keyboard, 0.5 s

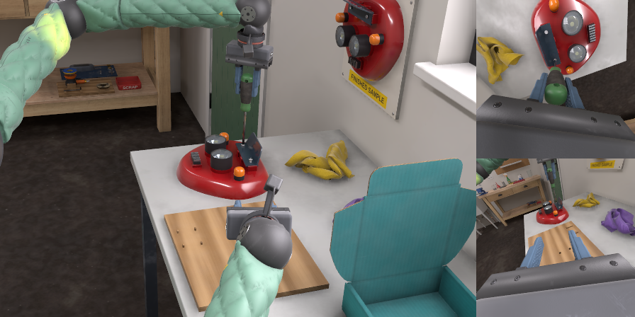R 53 645 1019, -4 27 96, 100 1 4, 50. L 44 613 1531, -3 100 0, -95 -3 31, 32. Camera 1608, 2 47 88, 100 -4 0

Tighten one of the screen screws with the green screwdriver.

L> r5 q21 x32
